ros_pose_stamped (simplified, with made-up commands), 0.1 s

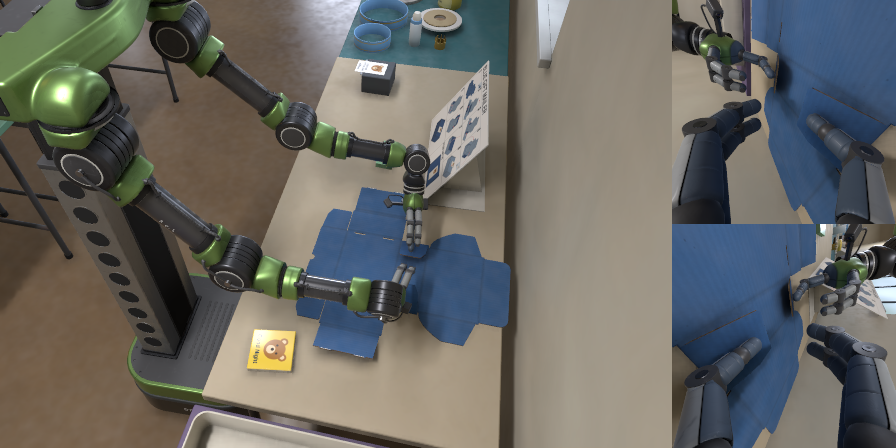R 698 -73 64, 22 88 -42, 10 41 91, 50, tips 0 -34 146, 12 33 146, -12 33 146. L 706 61 63, 9 -90 -43, -5 42 -91, 50, tips 0 34 145, 12 -33 147, -12 -33 147. Base. Camera 672 -911 1243, -12 64 -75, 99 17 -1
right_pose: {position: {x: 0.6976, y: -0.0726, z: 0.0641}, orientation: {x: 0.101, y: 0.837, z: 0.533, w: 0.068}}
right_gripper: {position: 0.0498}
right_thumb: {thumb_x: 0.0000, thumb_y: -0.0341, thumb_z: 0.1457}
right_index: {index_x: 0.0115, index_y: 0.0328, index_z: 0.1463}
right_middle: {middle_x: -0.0115, middle_y: 0.0328, middle_z: 0.1463}
left_pose: {position: {x: 0.7062, y: 0.0614, z: 0.0633}, orientation: {x: -0.044, y: 0.843, z: -0.535, w: 0.026}}
left_gripper: {position: 0.0499}
left_thumb: {thumb_x: 0.0000, thumb_y: 0.0341, thumb_z: 0.1454}
left_index: {index_x: 0.0115, index_y: -0.0330, index_z: 0.1468}
left_middle: {middle_x: -0.0115, middle_y: -0.0330, middle_z: 0.1468}
base: {forward: 0.0000, left: 0.0000, turn_left: 0.000}

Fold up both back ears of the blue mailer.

right_pose: {position: {x: 0.6944, y: -0.1064, z: 0.1063}, orientation: {x: 0.099, y: 0.804, z: 0.582, w: 0.072}}
right_gripper: {position: 0.0508}
right_thumb: {thumb_x: 0.0000, thumb_y: -0.0347, thumb_z: 0.1458}
right_index: {index_x: 0.0115, index_y: 0.0324, index_z: 0.1467}
right_middle: {middle_x: -0.0115, middle_y: 0.0324, middle_z: 0.1467}
left_pose: {position: {x: 0.7084, y: 0.0949, z: 0.1053}, orientation: {x: -0.042, y: 0.810, z: -0.584, w: 0.029}}
left_gripper: {position: 0.0514}
left_thumb: {thumb_x: 0.0000, thumb_y: 0.0348, thumb_z: 0.1455}
left_index: {index_x: 0.0115, index_y: -0.0333, index_z: 0.1469}
left_middle: {middle_x: -0.0115, middle_y: -0.0333, middle_z: 0.1469}
base: {forward: 0.0000, left: 0.0002, turn_left: 0.000}
